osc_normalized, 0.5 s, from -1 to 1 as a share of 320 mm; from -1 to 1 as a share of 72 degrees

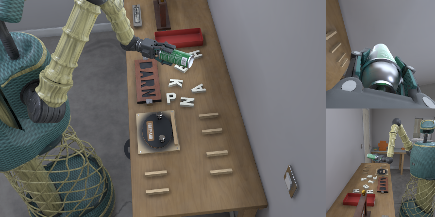R 681 -223 319, 51 -86 -1, 1 0 100, 64. Camera 7 -1323 1470, 31 56 -77, 85 -53 -4

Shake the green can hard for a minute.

[0.005, -0.021, -0.002, 0.003, 0.000, 0.002, 0.03]
